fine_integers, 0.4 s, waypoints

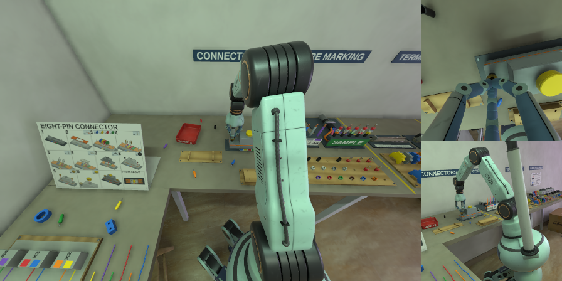R 357 -330 81, -1 0 -100, -100 -4 1, 0, tips 0 -5 145, 6 4 146, -5 4 146. Base. Head -45 45. Camera 38 154 609, 50 -50 -71, -70 -71 0
35700,-32954,8107,22592,-21780,-67,0,0,-548,14548,628,398,14557,-486,414,14572,0,0,0,-7789,7879

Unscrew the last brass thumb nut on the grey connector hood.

35696,-33007,7393,29906,-9554,-113,2582,0,1576,13224,-1911,-1067,12538,2190,-1176,12446,-9,2,0,-7783,7880
